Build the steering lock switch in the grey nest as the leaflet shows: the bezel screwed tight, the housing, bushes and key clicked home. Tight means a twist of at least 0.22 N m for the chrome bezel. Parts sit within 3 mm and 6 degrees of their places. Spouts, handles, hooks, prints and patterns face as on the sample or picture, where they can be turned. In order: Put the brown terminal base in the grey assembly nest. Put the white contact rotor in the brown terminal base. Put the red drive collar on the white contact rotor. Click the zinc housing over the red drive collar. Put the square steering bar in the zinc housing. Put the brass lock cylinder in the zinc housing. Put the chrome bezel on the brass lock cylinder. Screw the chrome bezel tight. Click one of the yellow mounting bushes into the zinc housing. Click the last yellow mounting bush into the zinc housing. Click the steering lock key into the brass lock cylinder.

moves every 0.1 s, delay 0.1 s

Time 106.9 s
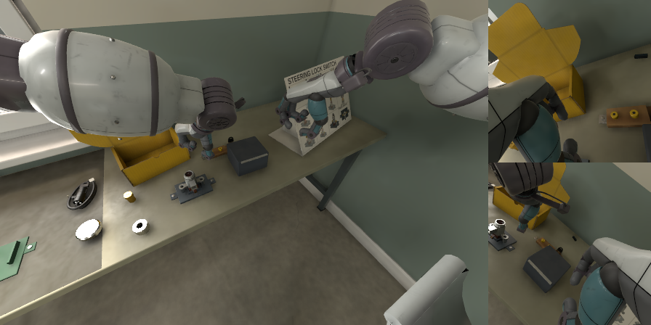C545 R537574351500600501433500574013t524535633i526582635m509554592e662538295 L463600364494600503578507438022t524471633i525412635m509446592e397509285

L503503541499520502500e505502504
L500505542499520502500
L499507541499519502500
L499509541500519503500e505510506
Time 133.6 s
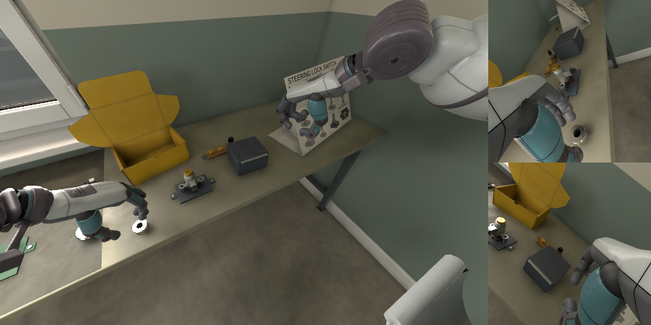C545 R537574351500600500433500574013t524535633i526582635m509554592e662538295 L428607300499600500446500416043t521474653i534411654m509410654e343536190

L501501501t500501500i500499500m500499500
L503507505t500501500
L505514509500500499500
L504520509
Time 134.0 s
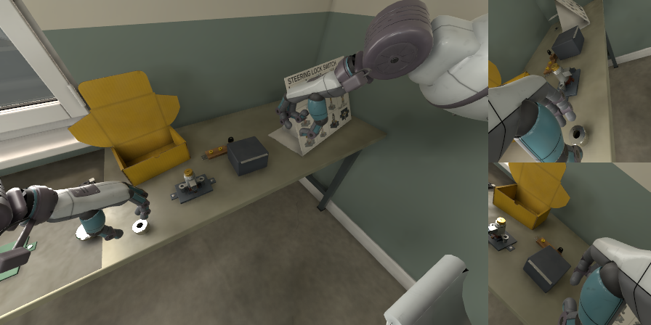C545 R537574351500600501433500574013t524535633i526582635m509554592e662538295 L429611303500600500446500416044t521474653i534410654m509409654e343538193

L503521506
L501520502500500500500
L500516500
L500509500
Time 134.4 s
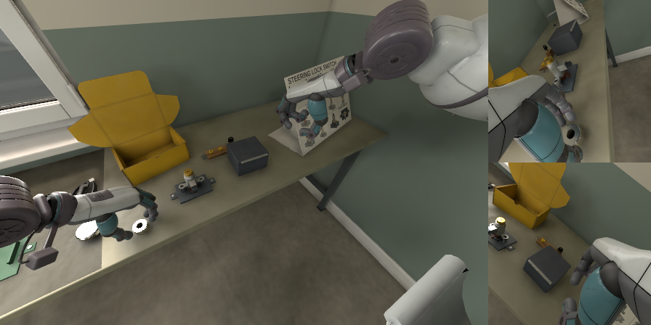C545 R537574351500600501433500574013t524535633i526582635m509554592e662538295 L430618304500600499446500416044t521474653i534410654m509409654e343541196

hold
L500500500
hold
Lt500498500m500501500
Lt500495500i500503500m500505500
hold
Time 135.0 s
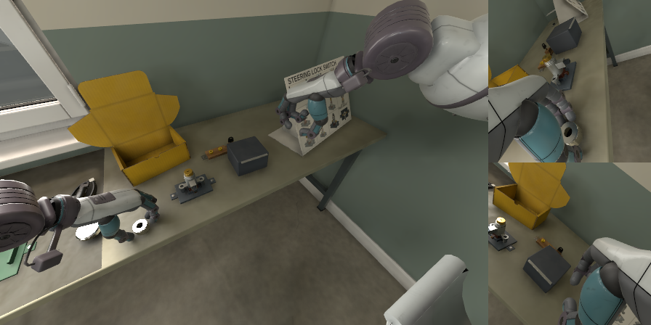C545 R537574351500600501433500574013t524535633i526582635m509554592e662538295 L430618304500600500446500416043t521474653i534410654m509410654e343542196

Lt500496500i500503500m500505500
Lt500496500i500503500m500505500
Lt500496500i500503500m500505500
Lt500501500i500503501m500499500
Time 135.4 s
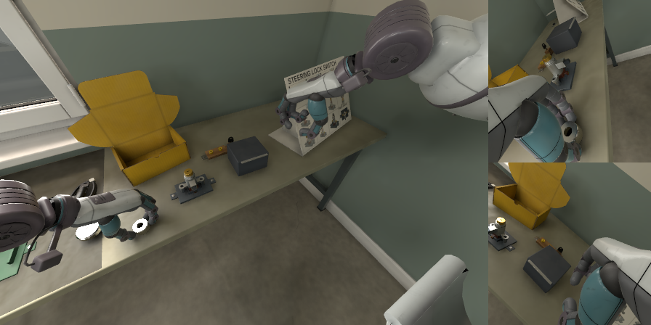C545 R537574351500600500433500574013t524535633i526582635m509554592e662538295 L430618304500600500446500416033t521469653i534415654m509416655e343542196

Li500503501m500499500
Li500504500
Lt500496499i500501499m500502499
Lt501491499i500502499m500504499
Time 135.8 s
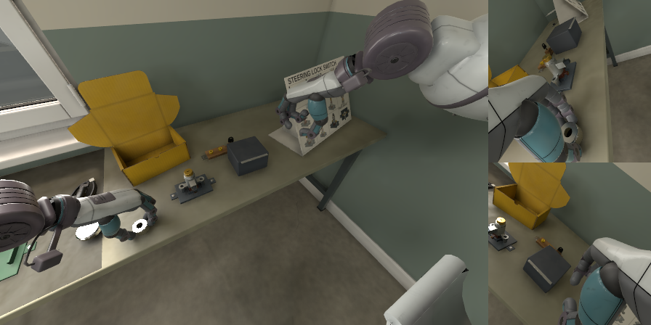C545 R537574351500600500433500574013t524535633i526582635m509554592e662538295 L430618304500600500446500416033t521470653i534418655m509416654e343542196

Lt501487498i499503499m500505499
Lt501490498i499504499
Lt501490498i499505499m499505498
hold
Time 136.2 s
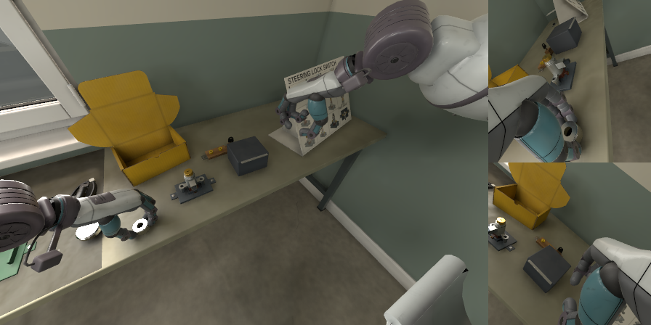C545 R537574351500600500433500574013t524535633i526582635m509554592e662538295 L430618304500600500446500416030t522468653i534417654m509417654e343542196

hold
L504487505500498500500e500492506
L510473512500495500500
L520466523500491500500t500490498i499506499m500505499
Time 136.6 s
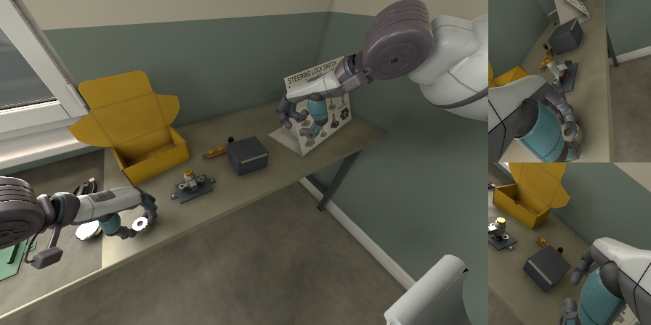C545 R537574351500600501433500574013t524535633i526582635m509554592e662538295 L432613306500600500448500414030t522468653i534417655m508417654e343539199

L527470531500487500500t500491498
L531472537500484500500t500490498e510489556
L532473538500483500500t501488497m500506498e514487560
L532473538500484500500t501487497i499507498e517486560
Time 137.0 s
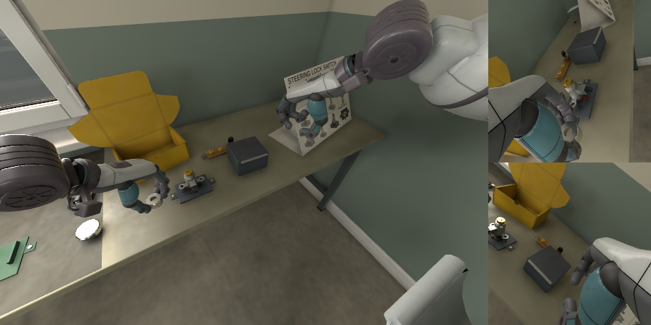C545 R537574351500600501433500574013t524535633i526582635m509554592e662538295 L443601319500600499467499406030t521468653i533417655m509417654e347535220

L532474537500484500500t501486497m500507498e521485559
L531475536501484500500e523487556
L528480533501486500500e525487551
L520495524500490500500
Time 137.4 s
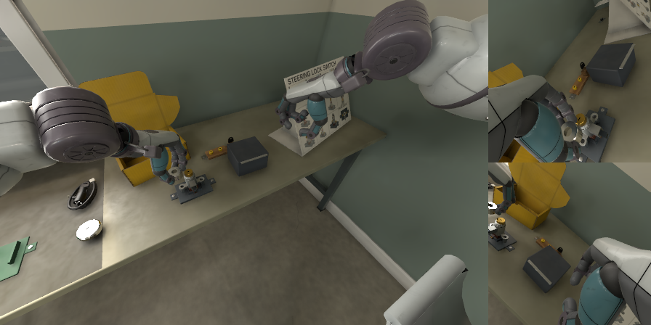C545 R537574351500600500433500574013t524535633i526582635m509554592e662538295 L455592334501600499489499401030t521468653i533417655m509417655e356529243

L512505516500494500500
L505509506501497501500
Lt500491498i500505499m500505498
hold
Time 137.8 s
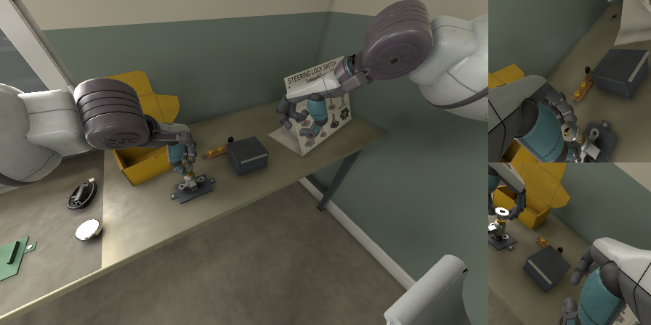C545 R537574351500600500433500574013t524535633i526582635m509554592e662538295 L459593338500600500495500400030t521468653i533417655m509417655e359530249

L500500499500500500500
hold
L500502500
L499504500501500501500
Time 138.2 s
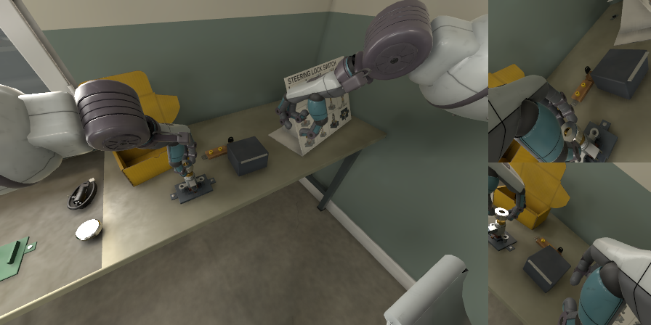C545 R537574351500600500433500574013t524535633i526582635m509554592e662538295 L459594338500600500495500400030t521468653i534418655m509417654e359530249

L500506500502500502500
L500506500
L500505500501500501500
L500505500
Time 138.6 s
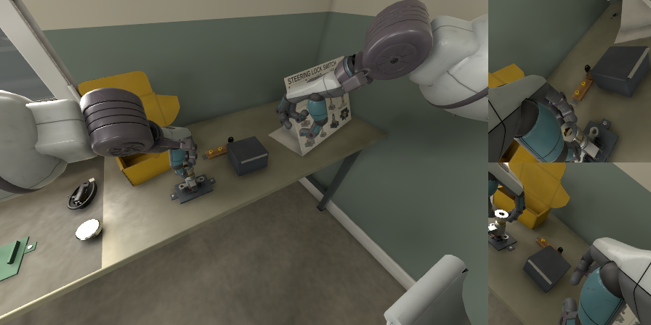C545 R537574351500600500433500574013t524535633i526582635m509554592e662538295 L459596338498600502495502400030t521468653i534418655m509417654e359531249

L500505500
L500505500
L500505500
L500506500
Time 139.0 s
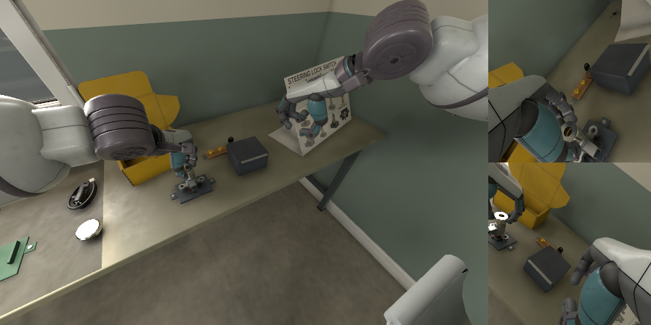C545 R537574351500600500433500574013t524535633i526582635m509554592e662538295 L459598338498600502495502400030t521468653i534418655m509417654e359533250

L500506500
L500505500
L500505500
L500505500
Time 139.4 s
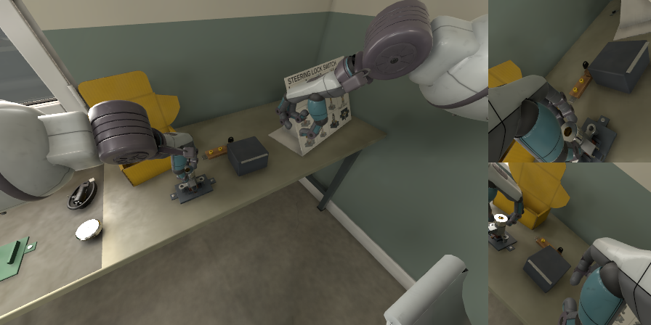C545 R537574351500600500433500574013t524535633i526582635m509554592e662538295 L459600338498600502495502400030t521468653i534418655m509417654e359534250

L500500500t501489498i499506499
Lm500506498
hold
Li499506498
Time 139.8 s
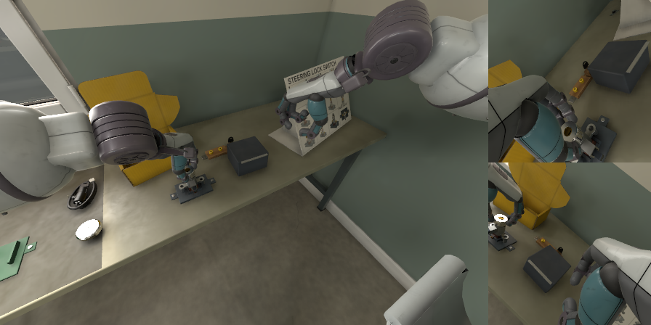C545 R537574351500600500433500574013t524535633i526582635m509554592e662538295 L459600338498600502495502400030t521468653i534418655m509417654e359535250

Lt501488497
hold
L500500500500501500500t501490498i499505499m500505498
L500500500500515500500t501489498
L500500500500532500500i499506499e491489482
L499500500500540500500m500506498e493468483
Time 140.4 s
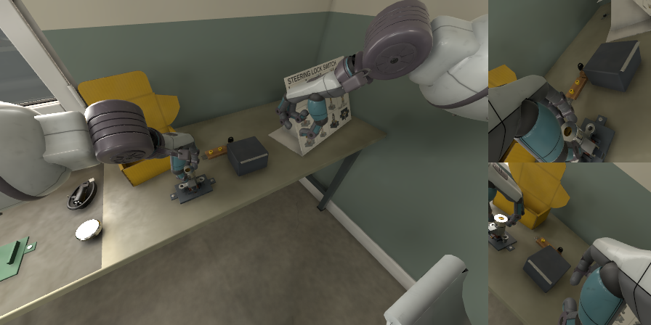C545 R537574351500600500433500574013t524535633i526582635m509554592e662538295 L459600338498600502474501403030t521468653i534417655m509417654e358533246

L499500500501536500500t501487497i499507498m500507498e499456490
L499500500500531499500t501485497i499508498e502462495
Re500499500 L499499501500529499500t501484496m500508497e504475499
L499499501500529499500
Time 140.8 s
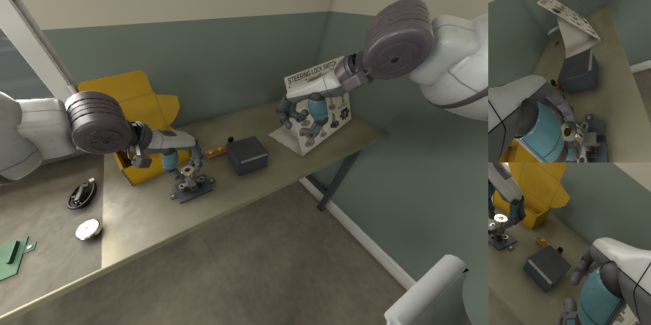C545 R537574351500600501433500574013t524535633i526582635m509554592e662538295 L458600338499600503433501426029t522467653i534418655m509418654e358519244

L499500501500529499500i498508498
L499500501500529499500e500524507
L500500501500529500500
L500500501500533500500
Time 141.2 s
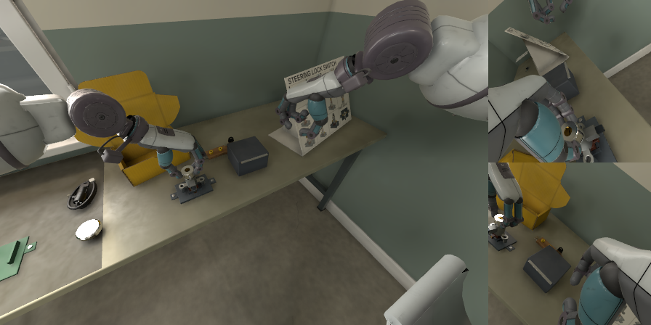C545 R537574351500600501433500574013t524535633i526582635m509554592e662538295 L459600338500600503407501463029t522467653i533417655m509418654e358526247

L500501501499538500500e511529523
L500501501499543500500
L501501501500548500500e524518537
L501501500500553500500
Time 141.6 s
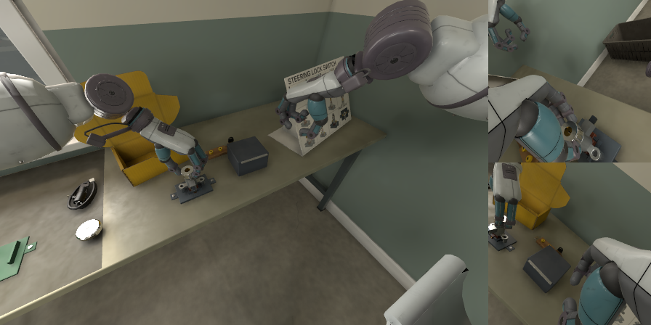C545 R537574351500600501433500574013t524535633i526582635m509554592e662538295 L458600338502600503401502516029t522467653i533417655m509418654e364537257

L501501501499555501500e537507547
L502501501499555502500
L502501500500555502500e541497543
L502501500500549501500
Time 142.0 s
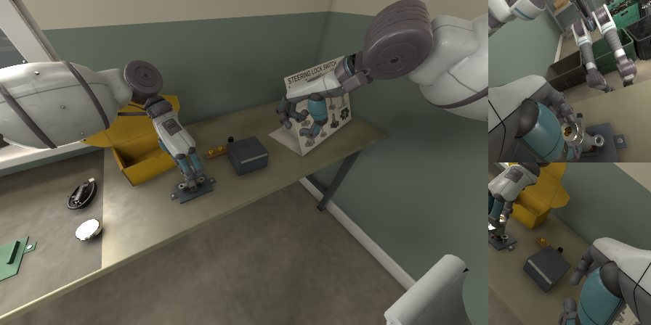C545 R537574351500600500433500574013t524535633i526582635m509554592e662538295 L458600339504600501440501580029t522467653i533417655m509418654e379539274

L501500500499530501500
hold
Lt499485496m500507498
hold
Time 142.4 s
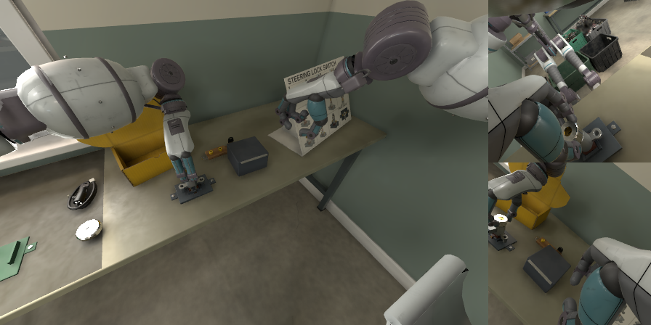C545 R537574351500600500433500574013t524535633i526582635m509554592e662538295 L459600339503600499463502593029t522467653i533417655m509418654e384539280

L501501500500501501500t499491498i500505499m500504499
L501501500500502501500t500497500i500502500m500501500
L500501500500503500500t501500500i500499500m500500499
L500501500500504500500t501500500m500499500e502497502
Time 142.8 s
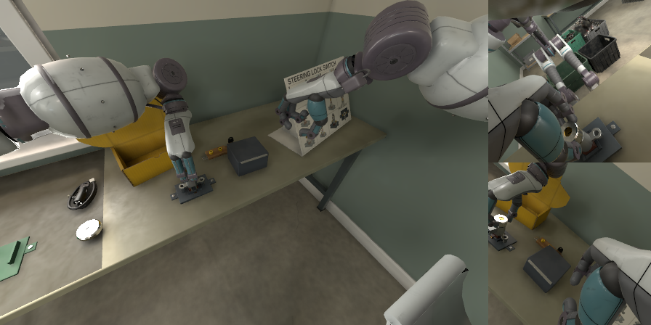C545 R537574351500600501433500574013t524535633i526582635m509554592e662538295 L459600339503600499466502594032t522469653i534416655m509417654e385539280

L500501500500504500500t500500499i499499500e503496503
L500500500500504500500t500501500i500499500m500499500
L500500500500499500500t500502500i500497500m500497500
L499500500500480500500t500503500i500496500m500495500
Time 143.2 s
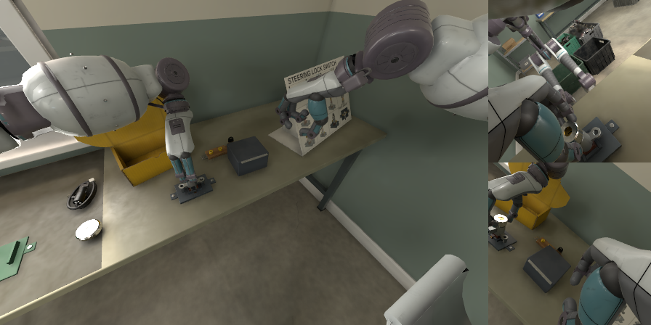C545 R537574351500600500433500574013t524535633i526582635m509554592e662538295 L459600339502600499469502595035t522471653i533415655m509415654e385538281

L499499499500458501500m500497500e471502473
L498499499500446500500t500501500e462499463
L498498499500444500500
L499499499500443499500t499500500m500499500e460495453
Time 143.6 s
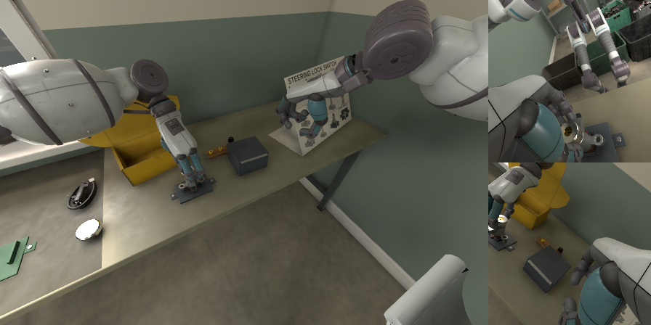C545 R537574351500600500433500574013t524535633i526582635m509554592e662538295 L459600339500600501417500556040t522473653i533412655m509412654e373538269

L500498499501444499500
L500498499501448499500e469483456
L500499499501452499500
L501498500501457498500e485473472
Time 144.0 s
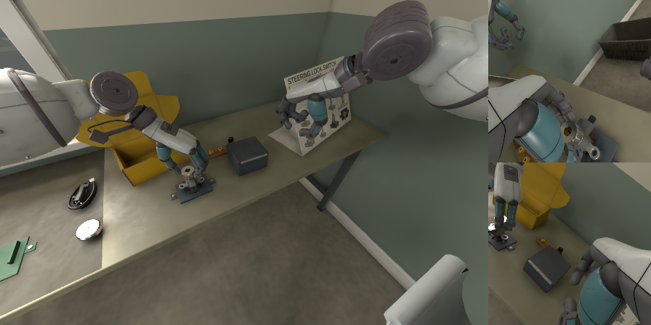C545 R537574351500600500433500574013t524535633i526582635m509554592e662538295 L458600338498600500401498485041t521473653i533412655m509411654e361531253

L501499500501464498500
L501499499501468499500
L501500499501470499500e499469489
L501498500501470499500
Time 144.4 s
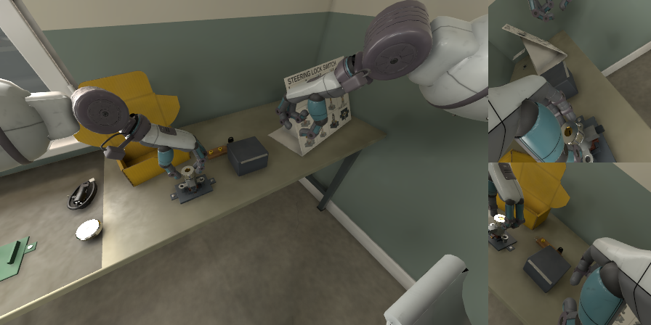C545 R537574351500600500433500574013t524535633i526582635m509554592e662538295 L459601338499600500420499440041t521473653i533412655m509411654e359519246

L501499499500471500500e502479496
L501500499500471500500e498504498
Re500501500 L500501499500471500500e494527499
L499501500501466500500e493545502
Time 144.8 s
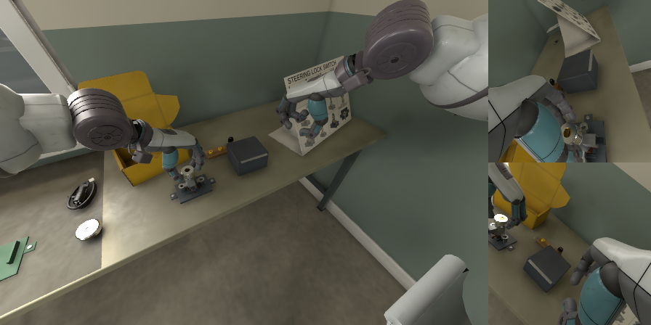C545 R537574351500600500433500574013t524535633i526582635m509554592e662538295 L459600338499600499450499413041t521473653i533412655m509411654e359518245

L500501500501461500500e500556511
L500500500501464500500e505553515
L501499501501479501500
L501501500500493501500
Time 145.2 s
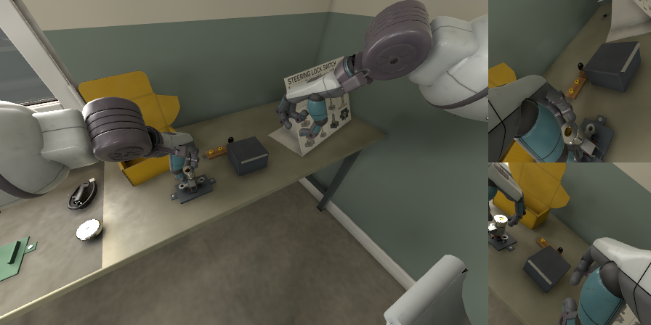C545 R537574351500600500433500574013t524535633i526582635m509554592e662538295 L459600338500600500493500400041t521473653i533412655m509411654e359537249

L500499500500499501500
hold
Lt500497500i500504500m500502500
L500501500500502500500t500495500i500506500m500505500
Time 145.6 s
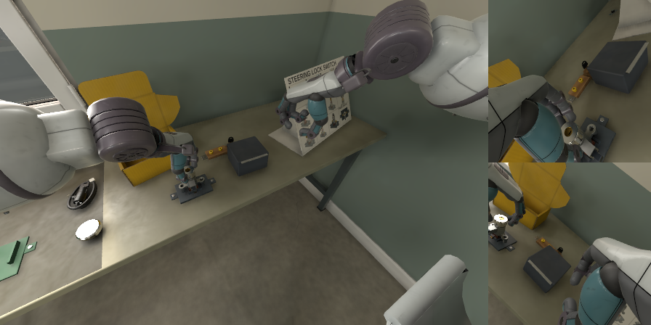C545 R537574351500600501433500574013t524535633i526582635m509554592e662538295 L459600338499600500494500400039t521472653i533413655m509412654e359537250

L500501500500504500500i500506500
L500500500500504500500t500496500i500506500m500505500
L500500500500503500500t500501500i500501500m500505500
L500500500500504500500t500496499i500503499m500501499
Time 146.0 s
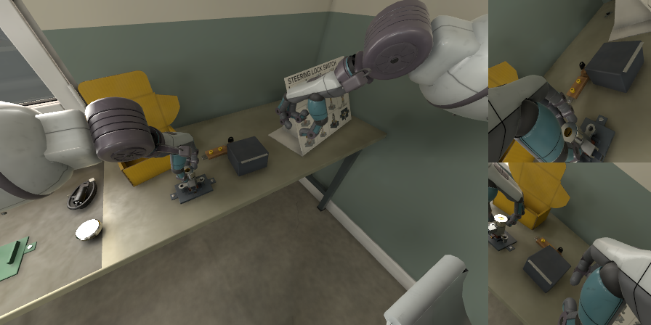C545 R537574351500600500433500574013t524535633i526582635m509554592e662538295 L459600338499600500489500401032t522470653i534417655m509417655e359537249

L500500500500509500500t501489497i499506498m500503498
L500500499500523500500t501486497m500503498e495488489
L500500499500535500500t500489498e495465487
L499500500500537500500t500488498i499508498m500505499e499453491
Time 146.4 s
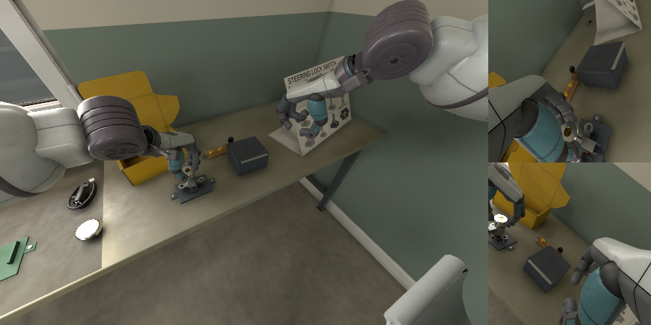C545 R537574351500600501433500574013t524535633i526582635m509554592e662538295 L459601338498600500461499408030t522467653i533417655m509417654e357531245

L498499501500533499500t500487497i499509498m500506498e502464496
L499499501500531499500t501485497i499510498m500507498
L498500501500531499500t501485496e502505504
L498500501499531499500
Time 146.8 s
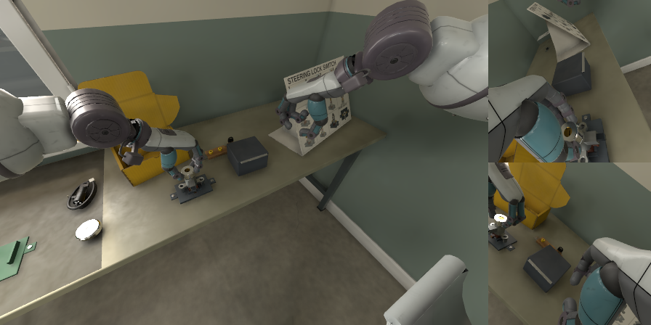C545 R537574351500600500433500574013t524535633i526582635m509554592e662538295 L459600338499600501424500434029t522467653i534418655m509417654e358523245

L499500501499531500500
L500501500499533500500
L500501500499537500500e509525519
L499501500499542500500
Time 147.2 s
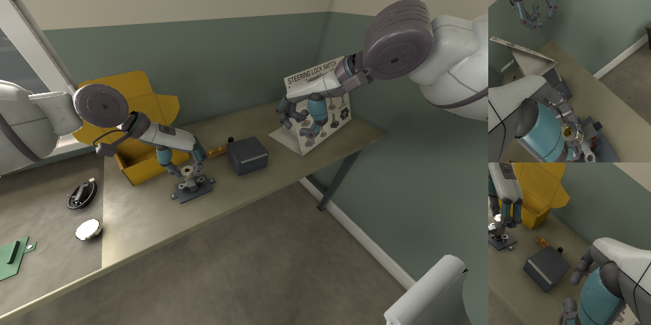C545 R537574351500600501433500574013t524535633i526582635m509554592e662538295 L458600338500600501401500483029t522467653i534418655m509417654e360533250

L500501500499547501500e523518536
L500502500499551501500e528513540
L500501501499553501500
L500501501499554501500e537504544
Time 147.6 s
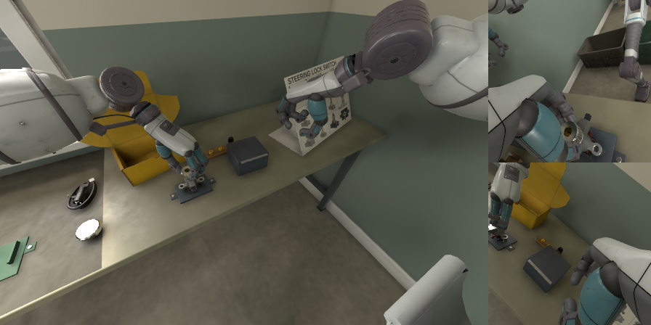C545 R537574351500600501433500574013t524535633i526582635m509554592e662538295 L458600338501600501410500543029t522467653i534418655m509417654e370540265

L500501500499554501500
L501501500499554502500e539495539
L501501500499541502500
L500501500500520502500
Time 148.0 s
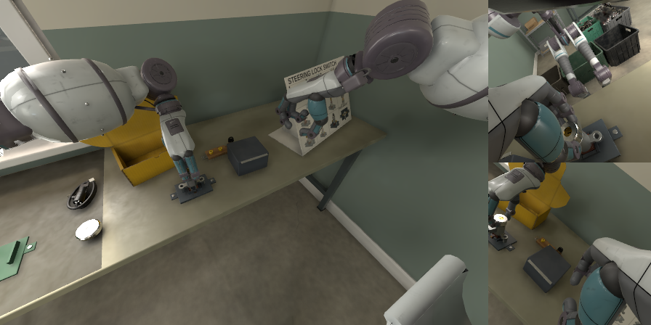C545 R537574351500600500433500574013t524535633i526582635m509554592e662538295 L458600339502600500459500591029t522467653i534418655m509417654e383539279

L499501499500505502500
hold
L500501500
hold
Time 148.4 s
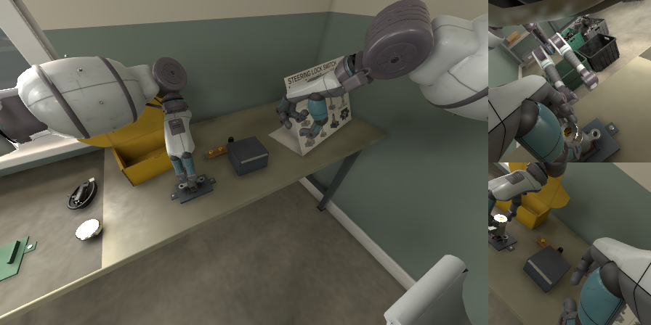C545 R537574351500600501433500574013t524535633i526582635m509554592e662538295 L458600339500600500463500593029t522467653i534418655m509417654e384539280

L500501500500501500500t500491498i499505499m500504499
L500501500500502500500t500498500i500501500m500501500
L500501500500503500500t500501500i500499500m500499500
L500501500500504500500
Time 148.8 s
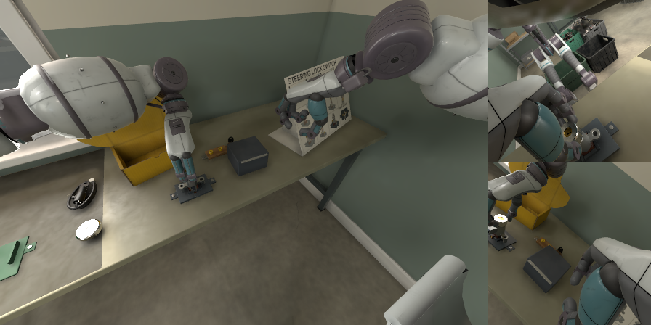C545 R537574351500600501433500574013t524535633i526582635m509554592e662538295 L458600339500600500465500594032t522469653i534417655m509417654e385539280

L499501500500504500500i500499500m500499500
L499501500500504500500t500501500i500499500m500499500
L500500500500495500500t500504500i500496500m500495500e497498497
L500500500500473500500m500495500e484499486
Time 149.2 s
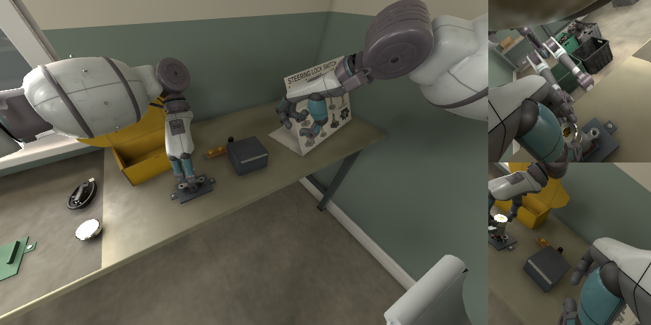C545 R537574351500600500433500574013t524535633i526582635m509554592e662538295 L458601339500600500463500593038t521472653i534414655m509413654e385539280

L499499500500454501500i500497500m500497500
L498499499500445500500t501500500i500497500e462502462
L499498499501443499500t500499500
L499498500501443499500i500499499e461494454
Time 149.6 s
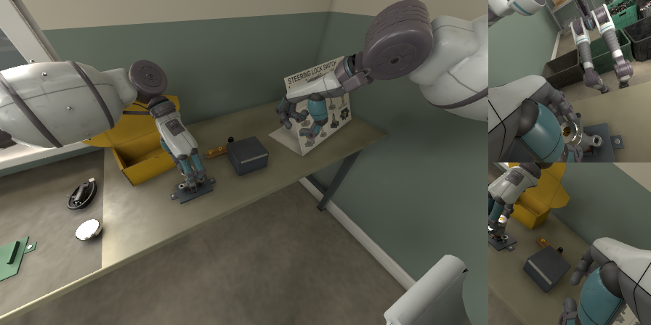C545 R537574351500600500433500574013t524535633i526582635m509554592e662538295 L458601338498600500414498550041t522473653i534411655m509411654e372539268

L500499500501445498500e466489456
L500498500501448498500
L500499499501452498500e476479462
L500499499501458498500
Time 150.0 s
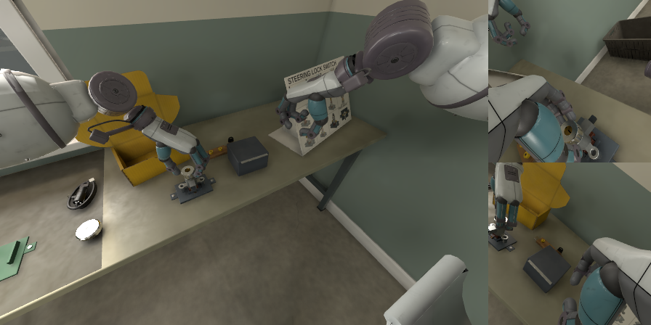C545 R537574351500600500433500574013t524535633i526582635m509554592e662538295 L458600338498600499402498479041t522472653i534411654m509411654e361533252

L501498500501464498500
L502499500501467499500e494472484
L501500500501468499500
L501499499501469500500
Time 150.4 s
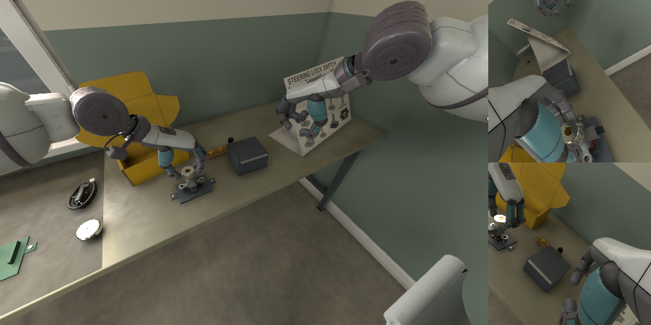C545 R537575352500600500433500574013t524535633i526582635m509554592e662538295 L458601339499600499424499435041t522472653i534411654m509411654e358523246

L501501498500470500500e498499496
L501500500501470500500e495523498
L500502500501466500500e497542503
L500501500501461500500e501553509
